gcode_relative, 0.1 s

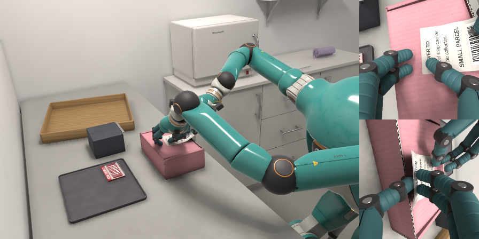R 527 -229 92, 75 39 -54, 57 3 82, 0, tips 0 -14 145, 12 4 146, -12 3 146. L 614 -190 90, 16 -63 -76, -97 3 -23, 17, tips 0 18 145, 12 -17 147, -12 -16 147. Base. Camera 794 752 598, -22 -88 -42, -96 26 -5

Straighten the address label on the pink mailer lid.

T1 G91 G1 X0.0 Y0.0 Z0.0 A0.0 B0.0 C0.0 S0.0
T2 G91 G1 X0.0 Y0.0 Z0.0 A0.0 B0.0 C0.0 S25.9
T2 M100 (thumb) 0.0 -0.9 -0.6
